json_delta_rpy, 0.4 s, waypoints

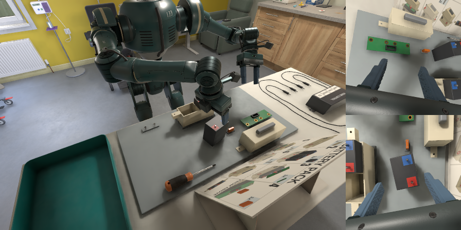R 562 18 163, -5 32 -94, 98 19 1, 78. L 464 290 165, 61 -31 -73, -20 -95 24, 60. Base. Camera 865 -293 571, -65 30 -70, 45 89 -3

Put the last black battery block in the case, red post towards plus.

{"right": {"position": {"x": 3.2, "y": 0.9, "z": -7.6}, "rotation": {"roll": 0.3, "pitch": 0.1, "yaw": 0.3}}, "left": {"position": {"x": 73.5, "y": -11.6, "z": -83.3}, "rotation": {"roll": 18.5, "pitch": 18.2, "yaw": 10.9}}, "base": {"forward": -0.1, "left": -0.1, "turn_left": 0.0}}
